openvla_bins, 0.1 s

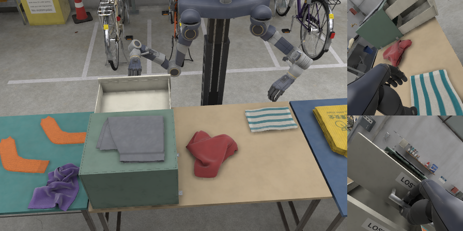R -207 -201 1848, 6 97 23, 5 23 -97, 0, tips 15 43 123, 21 52 125, 4 46 123, -13 50 122, -28 59 109. L 582 -115 1760, 2 70 71, 91 -31 28, 60, tips 15 -10 125, 21 -84 126, 4 -84 125, -12 -86 122, -28 -87 109. Base. Camera 2181, -2 -70 -71

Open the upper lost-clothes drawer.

128 128 128 128 128 128 0 128 127 128 128 130 128 128 130 128 128 130 128 128 129 128 128 128 128 128 128 128 159 128 128 128 128 128 128 128 128 128 128 128 128 128 128 128 128 128 128
